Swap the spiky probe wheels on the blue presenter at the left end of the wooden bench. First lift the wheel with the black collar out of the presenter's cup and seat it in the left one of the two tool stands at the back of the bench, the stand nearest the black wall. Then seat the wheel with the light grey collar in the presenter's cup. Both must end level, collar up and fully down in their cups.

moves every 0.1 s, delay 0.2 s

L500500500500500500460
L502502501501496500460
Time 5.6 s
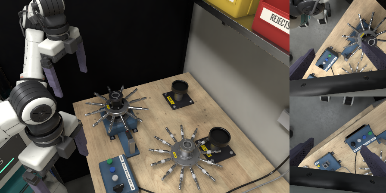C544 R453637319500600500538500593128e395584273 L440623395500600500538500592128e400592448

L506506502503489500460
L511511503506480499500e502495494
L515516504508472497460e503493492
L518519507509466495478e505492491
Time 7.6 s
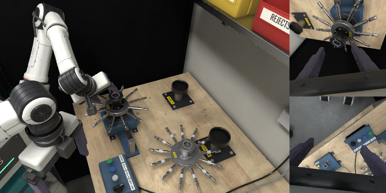C544 R453637319500600500538500593128e395584273 L465652410521576561419548467072e419585436

L504505502494473469500e508501497
L503504501493474469500e505499495
L502505501492474469500e506500496
L501505501491474469500e506499495
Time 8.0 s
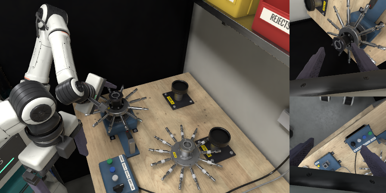C544 R453637319500600500538500593128e395584273 L467655411530568567476573436072e422585433

L500506501490474469500e508502496
L499506501490473470500e507500495
L499506501489473471500e510502496
L498507502489473471500e509500494
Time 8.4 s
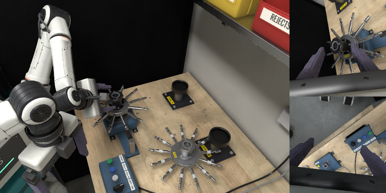C544 R453637319500600500538500593128e395584273 L468657412533564570530563428072e425585432

L497509503489472472500e509501494
L496509503491472474500e511502494
L496509503492474476500e508500491
L496507503494479481500e503497490
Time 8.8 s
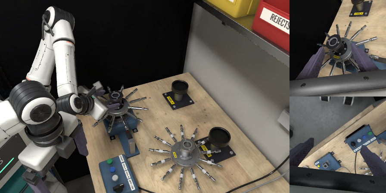C544 R453637319500600500538500593128e395584273 L466660413530561573579527445072e429585429

L496505502496485487500e505500495
L498503501498491493500e506503499
hold
hold
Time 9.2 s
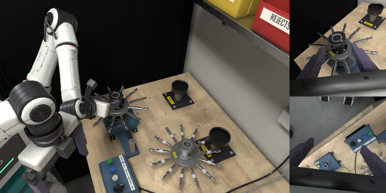C544 R453637319500600500538500593128e395584273 L465663414524560576595500470072e432586426

L500500500
hold
L501504503501500499500
L502510507504500499500
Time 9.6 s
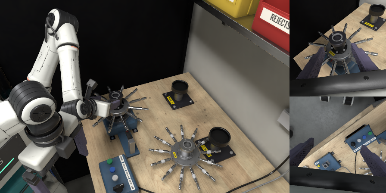C544 R453637319500600500538500593128e395584273 L465663414524560576595500470072e433586426

L503516511507500498500e520508492
L505522515509500497500e530516491
L506524518510500497500e529515487
L507521518509501497500e526515489
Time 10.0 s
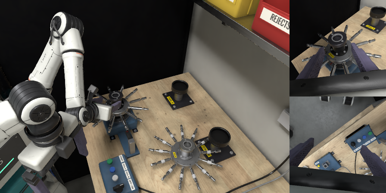C544 R453637319500600500538500593128e395584273 L466670419525551582596500471072e441590422

L506515517506501498500e520519503
L505511516502500499500e510517515
L504508515e501511515
L503506512500500500500e498506512
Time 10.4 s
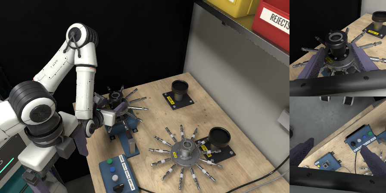C544 R453637319500600500538500593128e395584273 L469677426527542586595500470072e449595421

L502503507
L501501503
hold
L500500500500500500460
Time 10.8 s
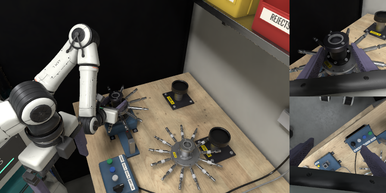C544 R453637319500600500538500593128e395584273 L470679430527542586595500470072e449599426

L500500500500500500460
L500500500500500500460
hold
L500500499500500500474
hold
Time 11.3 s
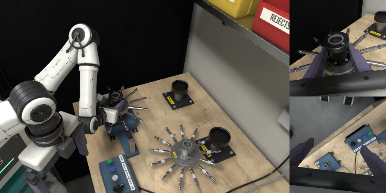C544 R453637319500600500538500593128e395584273 L470679430527542586595500470045e449599426

hold
hold
L500494500
L500487500
L502478501
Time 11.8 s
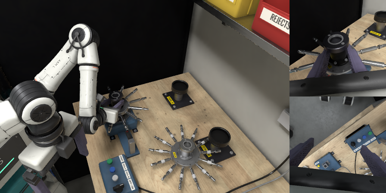C544 R453637319500600500538500593128e395584273 L470679430527543586595500470044e449599426

L505474502
L514476506
L524482511502501499500
L534487517
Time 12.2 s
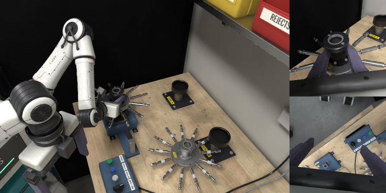C544 R453636319500600500538500593128e395584273 L472672431527544586595500470044e443596431

L541488520501502499500
L545490522
L547493522502502498500
L548494523502502498500
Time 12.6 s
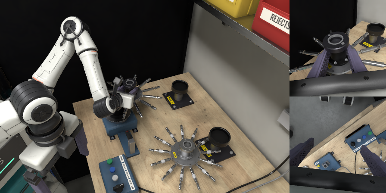C544 R453637319500600500538500593128e395584273 L488668440528544585595501469044e439598437

L548494522501503499500
L548494522
L548494522502502498500
L549494522502503498500
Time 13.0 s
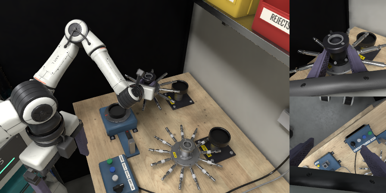C544 R453637319500600500538500593128e395584273 L509668451530544585594501467044e441601439

L549494522
L548493522501503498500
L546493520
L540493517502503498500
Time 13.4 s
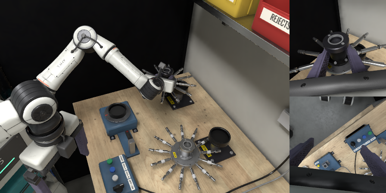C544 R453637319500600500538500593128e395584273 L530668462531544584594501465044e447606437

L533494513
L522499507
L512502502
L505500498
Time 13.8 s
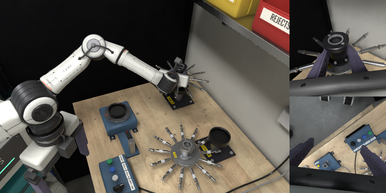C544 R453637319500600500538500593128e395584273 L546669470533544584593500463044e455611432

hold
hold
hold
hold
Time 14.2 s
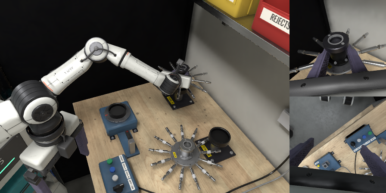C544 R453637319500600500538500593128e395584273 L548671471534543583593500462044e457614431

hold
L499494499
L499492498502500499500
hold
hold
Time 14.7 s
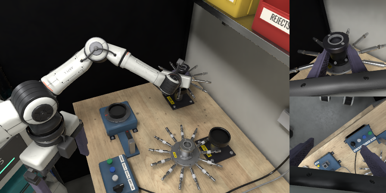C544 R453637319500600500538500593128e395584273 L548670471534543583593500462044e457613431

hold
L498502500
L497508500
L498511499
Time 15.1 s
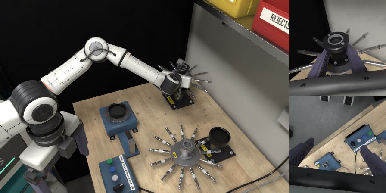C544 R453637319500600500538500593128e395584273 L548670470535542584593500462044e457613430

L499508498
L499506498
L498504498
L498501499
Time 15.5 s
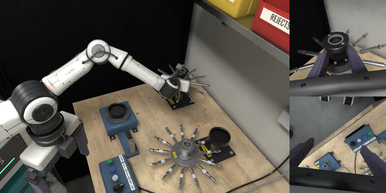C544 R453637319500600500538500593128e395584273 L548676471534542584593500462044e458615430

hold
hold
L499502500499500500527
L499501500
L499501499500500500500
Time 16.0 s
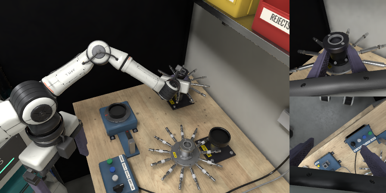C544 R453637319500600500538500593128e395584273 L548677470535542584592500462044e459616430

hold
L499501500
L499500500
L497496494
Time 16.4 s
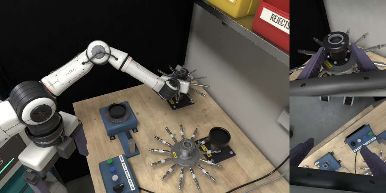C544 R453637319500600500538500593128e395584273 L548677470535542584592500462071e459616430

L494491487
L493481481500502500500
L493472478500505500500
L493473474500509500500
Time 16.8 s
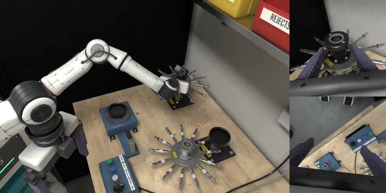C544 R453637319500600500538500593128e395584273 L547675467535542584592500462071e458614430

L493480469500511501500
L493492462500513501500
L493501455500515500500
L492506451500516500500
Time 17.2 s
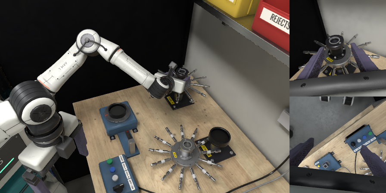C544 R453637319500600500538500593128e395584273 L543664455545542579587500450071e451606432

L492507449500517500500
L491508448500517500500e497502506
L491507448500517500500e500507508
L492508449500517501500
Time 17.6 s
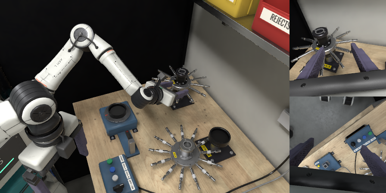C544 R453637319500600500538500593128e395584273 L540666434563542565572500430071e447602433

L491508448500517501500
L490508447500517500500
L490509447499517500500
L491513449499517500500e510510498
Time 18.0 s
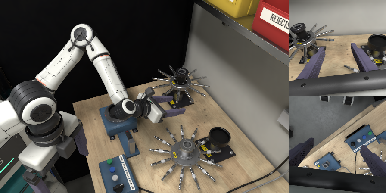C544 R453637319500600500538500593128e395584273 L536669411578542546551501414071e447603434

L491516451500517500500e512513498
L492519457500516500500
L493520464500514500500
L495518474500509500500
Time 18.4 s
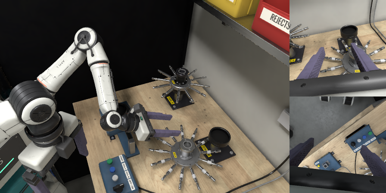C544 R453637319500600500538500593128e395584273 L531675388587542525527500404071e452605431

L497513485e510508493
L498507493e507508499
Le501503502
hold
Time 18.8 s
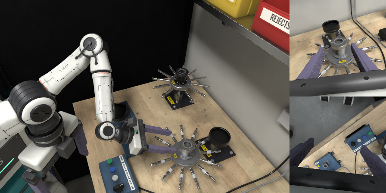C544 R453637319500600500538500593128e395584273 L529682376590541513514501401071e457609426

hold
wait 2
L501501501
L501502501
hold
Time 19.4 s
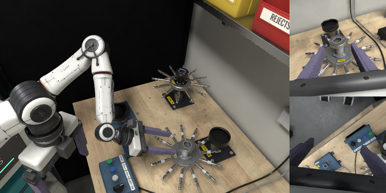C544 R453637319500600500538500593128e395584273 L528683375590542512514500401071e457610426

hold
L501501501
L505505501
L509511501500501501500
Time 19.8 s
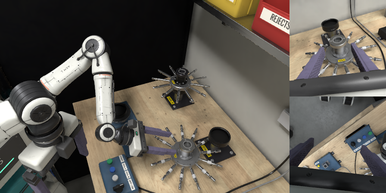C544 R453637319500600500538500593128e395584273 L529683375590542512514500401071e457610426

L515518502
L519522503
L520522502
L520518502
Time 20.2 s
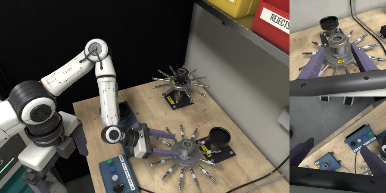C544 R453637319500600500538500593128e395584273 L534689376590542512513500401071e459613426

L518512502
L515508501
L513506501
L511505501
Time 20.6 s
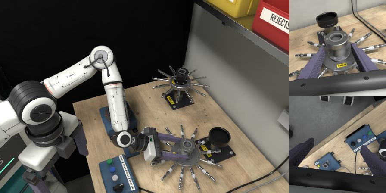C544 R453637319500600500538500593128e395584273 L543696377590542512513501401071e463618423

hold
L501501500
hold
L500500501499500500460
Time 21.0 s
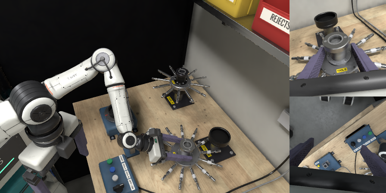C544 R453637319500600500538500593128e395584273 L546698378590542512513500401071e464620422

L500500501499500500460
L500500500500500500460
hold
L500500500500500500477
hold
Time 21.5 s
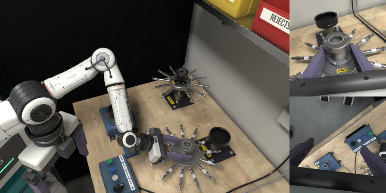C544 R453637319500600500538500593128e395584273 L546698378590542511513500401053e464620422

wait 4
L499494500
L498488498
L491485492e497488495
L484483484e499488489
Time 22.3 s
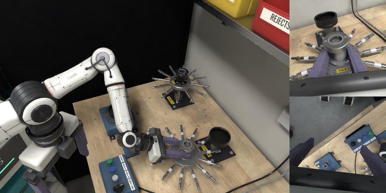C544 R453637319500600500538500593128e395584273 L546698378589543511513500401044e464620423

L478484477e502492486
L474482476
L480477481
L489468488500500497500e495493502
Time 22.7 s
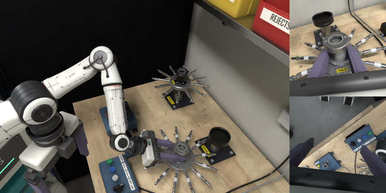C544 R453637319500600500538500593128e395584273 L538695371589544512513500401044e464616419

L496458495500497497500e493494507
L499450499500493497500e491486502
L497448503500490497500e492485497
L492453506500488496500e496492498
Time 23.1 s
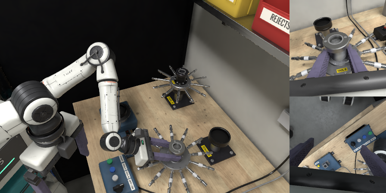C544 R453637319500600500538500593128e395584273 L533683367588545515517501401044e462612419

L485464515500488497500e496496501
L480473522500487497500e494493502
L472483529500485497500e494493502
L466490534501484497500
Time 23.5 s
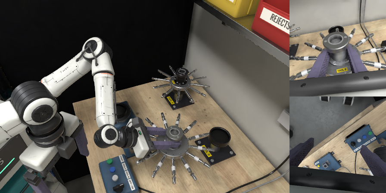C544 R453637319500600500538500593128e395584273 L528667372584545532535501406044e460608419

L462496538501483498500e493492502
L461497539501481498500e494493502
L460497539501481499500e496497505
L460497539501481499500e495498508
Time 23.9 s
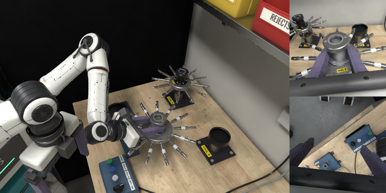C544 R453637319500600500538500593128e395584273 L513666388573544552558500418044e457605420

L460497540501481498500e491492505
L460498540502481498500e488489504
L460497539502481499500e486487505
L459498538502481499500e484486506
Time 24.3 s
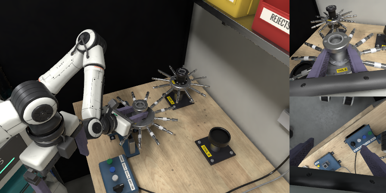C544 R453637319500600500538500593128e395584273 L496666405555544571579500439044e454603424

L460498538502482499500e483487507
L462498535502483499500e484490509
L469499529502486499500e488495509
L476501521502491500500e492497507
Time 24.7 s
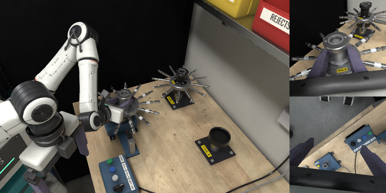C544 R453637319500600500538500593128e395584273 L479667422534544583593500463044e447598428

L485506512502495500500e497496498
L493508505e503497492
L497504501e504499493
Le502499496
